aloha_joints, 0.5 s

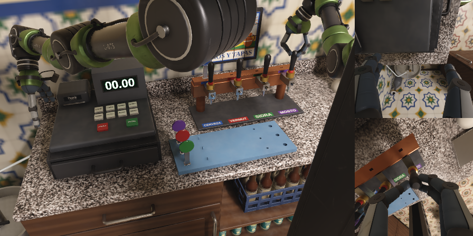R joints 18 41 73 37 -104 109, 682 -356 1181, -1 -8 -100, -42 -90 8, 14, tips 0 -15 142, 12 17 145, -12 15 145. L joints 35 63 23 -28 -116 -48, 578 627 1150, 0 0 -100, -99 12 0, 126, tips 0 75 145, 12 -74 147, -12 -74 147. Torso joints 824. Base. Camera -289 327 1687, 79 -15 -60, -21 -98 -4
[0.609, 1.106, 0.406, -0.496, -2.018, -0.830, 1.00, 0.000, 0.075, 0.145, 0.012, -0.074, 0.147, -0.012, -0.074, 0.147, 0.311, 0.711, 1.270, 0.638, -1.813, 1.897, 0.11, 0.000, -0.015, 0.142, 0.012, 0.017, 0.145, -0.012, 0.015, 0.145, 0.824, 0.000, 0.000, 0.000]

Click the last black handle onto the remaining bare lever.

[0.613, 1.096, 0.429, -0.499, -2.026, -0.840, 1.00, 0.000, 0.075, 0.145, 0.012, -0.074, 0.147, -0.012, -0.074, 0.147, 0.313, 0.707, 1.299, 0.648, -1.835, 1.914, 0.00, 0.000, 0.019, 0.122, 0.012, -0.014, 0.130, -0.012, -0.014, 0.130, 0.824, 0.000, 0.000, 0.000]
